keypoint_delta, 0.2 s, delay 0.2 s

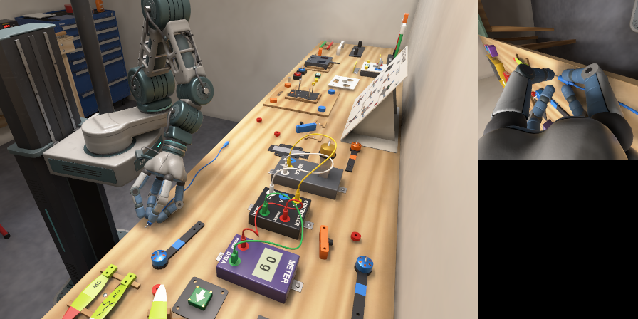R -214 544 577, -29 71 -64, 85 50 17, 26, tips 0 -23 157, 22 0 157, 0 22 157, -24 0 157. Base. Camera 570, 0 55 84, 100 -1 0

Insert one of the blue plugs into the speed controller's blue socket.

R500504500508505502492495499t500505500i498500500m500498500r506500500
